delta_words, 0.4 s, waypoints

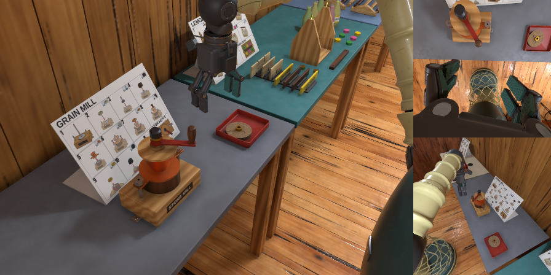R 25 512 782, 0 100 -1, 76 1 65, 95. Base. Camera 903, 0 63 77, 100 0 0

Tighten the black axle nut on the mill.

done
